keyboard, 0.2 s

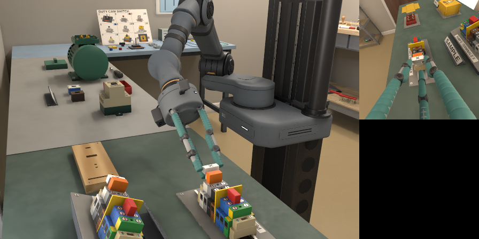R 60 359 686, 32 57 -75, -68 -41 -61, 40. Base. Camera 437, 0 35 94, 100 -1 0

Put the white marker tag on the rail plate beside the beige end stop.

> f1 x12
